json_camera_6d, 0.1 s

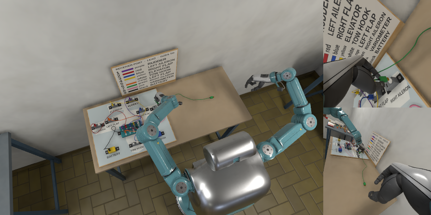R 555 -123 1282, -26 54 80, -85 -52 7, 15, tips 15 26 124, 15 68 126, 7 44 74. L -29 -32 1421, -31 48 82, 41 85 -33, 4, tips 16 -33 124, 16 -60 125, 6 -43 69. Base. Camera 1356, -2 -43 -90
{"right": {"position": [0.555, -0.123, 1.282], "rotation": [-0.449, 0.669, -0.592, -0.855, -0.515, 0.066], "gripper": 0.015, "thumb": [0.015, 0.026, 0.124], "index": [0.015, 0.068, 0.126], "middle": [0.007, 0.044, 0.074]}, "left": {"position": [-0.029, -0.032, 1.421], "rotation": [0.856, -0.231, 0.462, 0.410, 0.849, -0.334], "gripper": 0.004, "thumb": [0.016, -0.033, 0.124], "index": [0.016, -0.060, 0.125], "middle": [0.006, -0.043, 0.069]}, "base": [0.000, 0.000, 0.000]}

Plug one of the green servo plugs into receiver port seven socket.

{"right": {"position": [0.555, -0.123, 1.282], "rotation": [-0.449, 0.669, -0.592, -0.854, -0.516, 0.066], "gripper": 0.015, "thumb": [0.015, 0.025, 0.125], "index": [0.015, 0.068, 0.126], "middle": [0.007, 0.044, 0.074]}, "left": {"position": [-0.028, -0.033, 1.422], "rotation": [0.817, -0.139, 0.560, 0.386, 0.853, -0.350], "gripper": 0.000, "thumb": [0.016, -0.036, 0.123], "index": [0.016, -0.057, 0.124], "middle": [0.006, -0.043, 0.068]}, "base": [0.000, 0.000, 0.000]}
